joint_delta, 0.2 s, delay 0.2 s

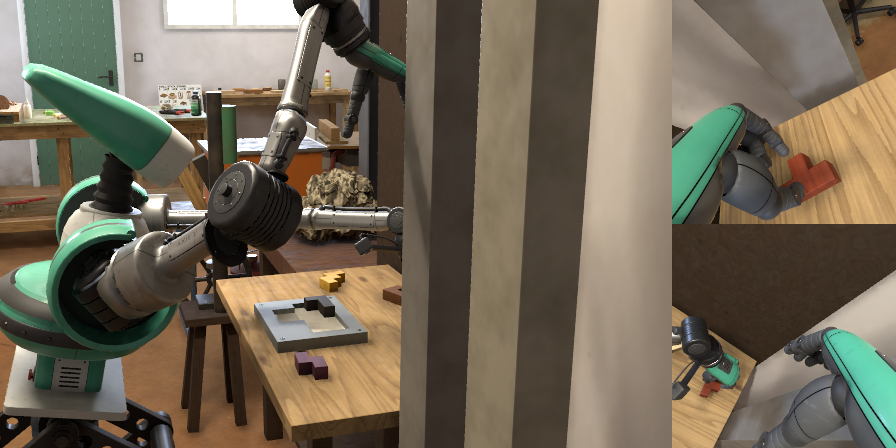R joints 140 43 -65 78 -95 115 -146, 479 -244 434, 0 0 -100, 100 0 0, 96, tips 15 -12 123, 21 106 124, 4 106 125, -13 107 122, -28 104 102. L joints 104 -14 -82 37 103 -63 -31, 578 -221 56, -1 0 -100, -20 98 0, 18, tips 15 -23 124, 15 -70 125, 7 -43 74, -10 -40 66, -21 -39 59. Torso joints 179. Base. Camera 52 -1394 584, 28 93 -24, 96 -29 0

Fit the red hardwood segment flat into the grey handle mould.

L496503499504497505499510t500509500i500491500m500500500r500500500l500500500 B500500500
